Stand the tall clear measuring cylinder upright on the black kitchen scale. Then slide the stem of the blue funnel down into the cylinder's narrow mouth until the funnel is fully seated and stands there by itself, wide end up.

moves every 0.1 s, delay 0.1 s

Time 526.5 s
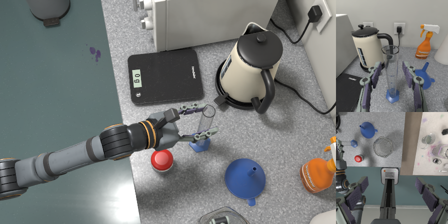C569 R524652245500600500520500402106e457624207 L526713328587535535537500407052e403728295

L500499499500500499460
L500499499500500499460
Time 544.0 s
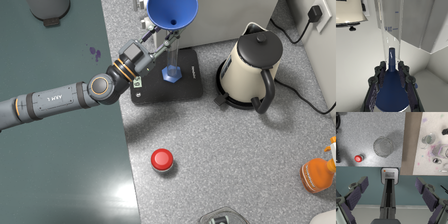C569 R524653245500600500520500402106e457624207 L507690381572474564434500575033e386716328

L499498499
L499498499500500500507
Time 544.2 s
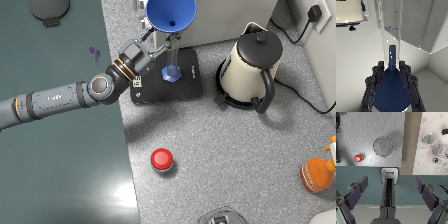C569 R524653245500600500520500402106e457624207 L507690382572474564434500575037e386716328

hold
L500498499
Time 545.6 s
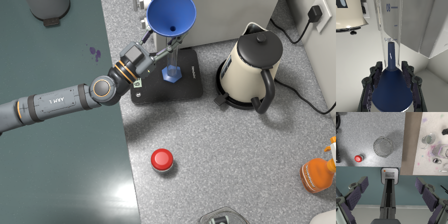C569 R524653245500600500520500402106e457624207 L507694382572474564434499575047e387718326

L499504499
hold
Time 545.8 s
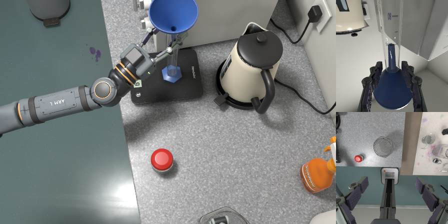C569 R524653245500600500520500402106e457624207 L507696382572474564434500575047e387718325

hold
hold
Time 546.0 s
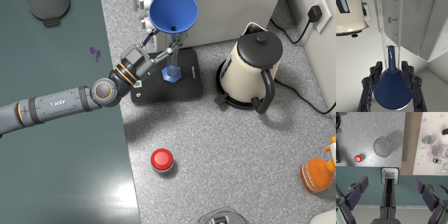C569 R524653245500600500520500402106e457624207 L507696382572474564434499575047e387718325

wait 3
L498497498
hold
hold
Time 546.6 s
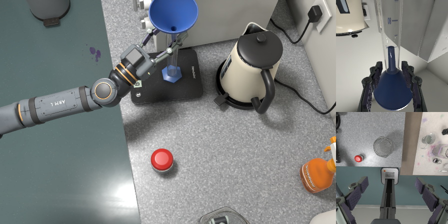C569 R524653245500600500520500402106e457624207 L507696382572474564434499575047e387718325

hold
L499498498
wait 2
L497499497500500499503
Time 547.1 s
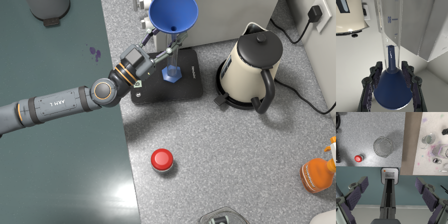C569 R524653245500600500520500402106e457624207 L507696382572474564434499575047e386718325

L494500494500500499511
L489502490
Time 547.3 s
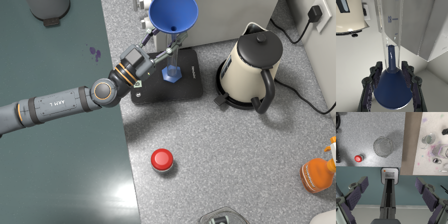C569 R524653245500600500520500402106e457624207 L507696381572474564434500575047e386718325

L484503485500500500519
L478506479
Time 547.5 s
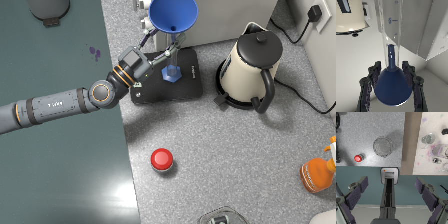C569 R524653245500600500520500402106e457624207 L505697380572474564434500575058e385718325

L472508474500500500509
L469509470
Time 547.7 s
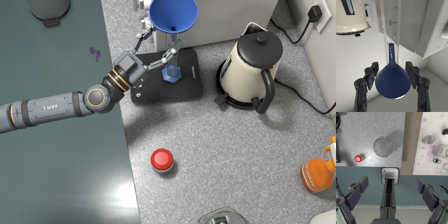C569 R524653245500600500520500402106e457624207 L502698377572474564434500575068e381719325

L469509470500500500504
L474507475
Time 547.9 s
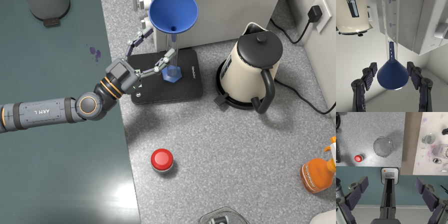C569 R524653245500600500520500402106e457624207 L497700373572474564434500575074e376719326

L480505481
L488502488
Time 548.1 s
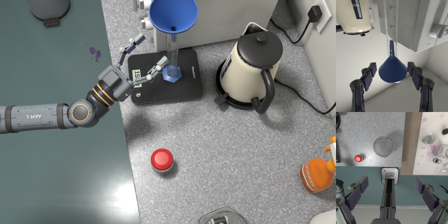C569 R524652245500600500520500402106e457624207 L492701369573475564434500575075e371718325

hold
hold
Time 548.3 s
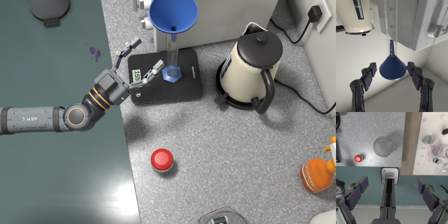C569 R524653245500600500520500402106e457624207 L491702367572474564434500575075e368718325

hold
hold
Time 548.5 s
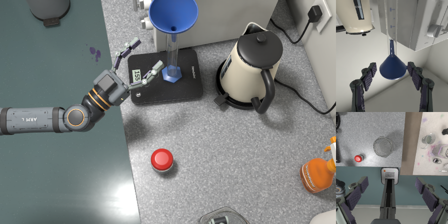C569 R524653245500600500520500402106e457624207 L491702367572474564434500575075e368718325

hold
hold
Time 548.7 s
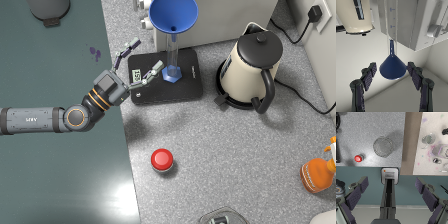C569 R524653245500600500520500402106e457624207 L490702367572474564434500575075e368718325

L499499499
hold
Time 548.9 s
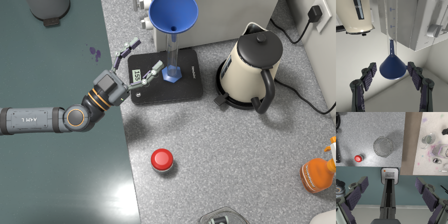C569 R524653245500600500520500402106e457624207 L490702367572474564434500575075e368718325

hold
hold
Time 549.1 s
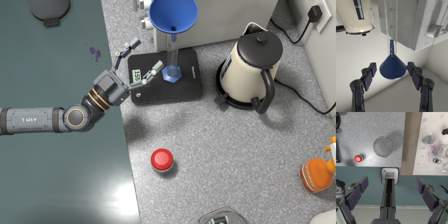C569 R524653245500600500520500402106e457624207 L490702367572474564434500575075e368718325

done
